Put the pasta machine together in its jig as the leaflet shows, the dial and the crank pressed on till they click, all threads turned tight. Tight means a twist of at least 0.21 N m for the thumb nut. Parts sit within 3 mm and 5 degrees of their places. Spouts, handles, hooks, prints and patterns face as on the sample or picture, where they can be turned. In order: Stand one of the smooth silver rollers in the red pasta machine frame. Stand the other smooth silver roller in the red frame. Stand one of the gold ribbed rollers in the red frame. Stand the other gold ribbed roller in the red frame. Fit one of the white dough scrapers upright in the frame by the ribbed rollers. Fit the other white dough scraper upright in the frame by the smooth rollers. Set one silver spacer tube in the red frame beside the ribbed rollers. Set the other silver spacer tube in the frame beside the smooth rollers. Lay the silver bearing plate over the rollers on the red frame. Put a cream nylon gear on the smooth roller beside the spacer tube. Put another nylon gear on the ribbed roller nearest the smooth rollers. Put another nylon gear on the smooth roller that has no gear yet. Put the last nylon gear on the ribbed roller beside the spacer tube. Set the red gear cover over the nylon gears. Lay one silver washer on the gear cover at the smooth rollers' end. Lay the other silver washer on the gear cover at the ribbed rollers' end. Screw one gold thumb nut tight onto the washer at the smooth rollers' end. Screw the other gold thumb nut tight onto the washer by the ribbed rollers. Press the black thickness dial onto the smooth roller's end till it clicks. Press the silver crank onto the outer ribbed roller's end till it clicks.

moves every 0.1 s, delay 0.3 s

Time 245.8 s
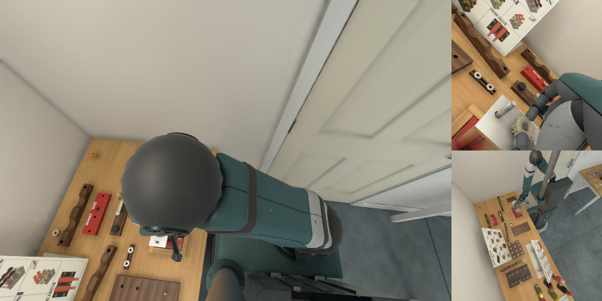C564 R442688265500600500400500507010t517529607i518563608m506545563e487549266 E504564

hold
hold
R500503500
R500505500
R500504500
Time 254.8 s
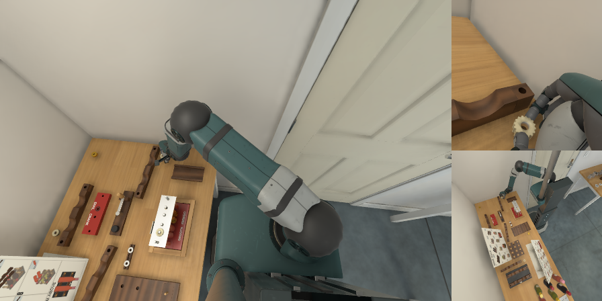C564 R425724354469594485458500591010t518529607i518563608m506545564e482595315 E504564

R500475500
R500461500
R500453500
R500447500
R500445499
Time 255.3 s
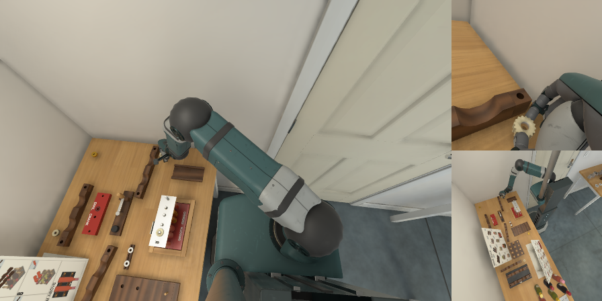C564 R425718354469594485458500591010t518529607i518563608m506545563e483587314 E504564

R501445495500499500500
R502447489500498500500
R505454477500497500500
R508463465500495499500
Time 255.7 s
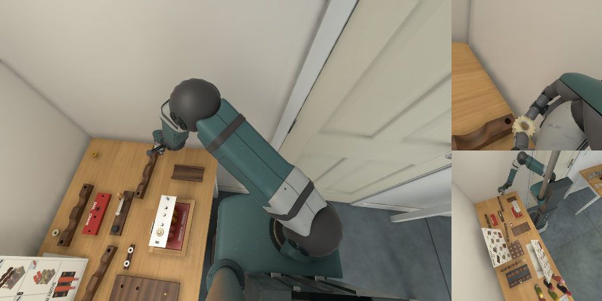C564 R425696354469594485458500591010t518529607i518563608m506545563e489568309 E504564

R510477455499494499500
R511489449499493499500
R511497446499492499500
R512499445500491500500
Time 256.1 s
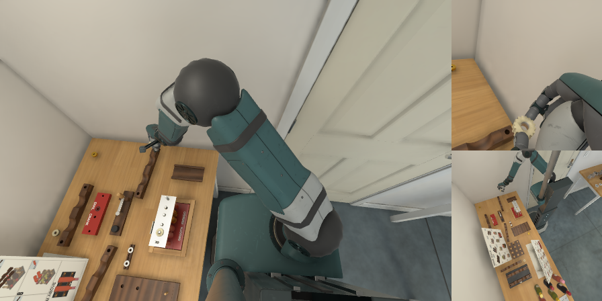C564 R427678343470594484453499588010t518529607i518563608m506545563e496553299 E504564

R513500445500491500500
R513501445499491499500
R513500445499490499500
R514500445499490499500
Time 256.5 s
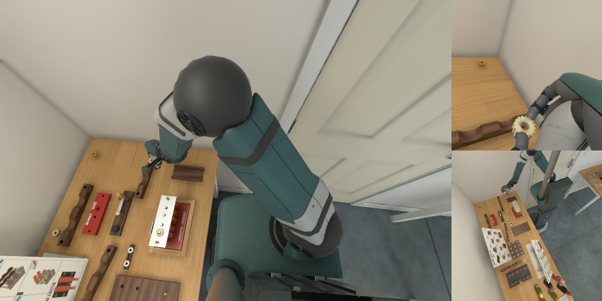C564 R433677322472594481443500582010t518529607i518563608m506545563e497547290 E504564

R514500445500489500500
R514500446500489500500
R513501452499490499500
R510503460499491499500
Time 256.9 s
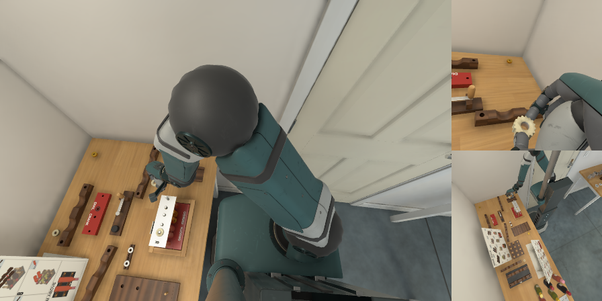C564 R439677300476594477433501574010t518529607i518563608m506545563e497544281 E504564

R506509473500494500500
R503514484500496500500
R501511492
hold
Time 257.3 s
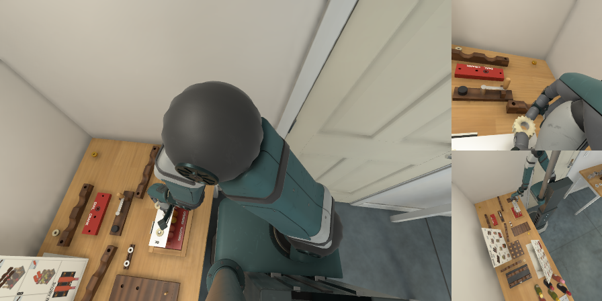C564 R444678282480595474423501564010t518529607i518563608m506545563e496543275 E504564

R500500499
hold
hold
R500508500
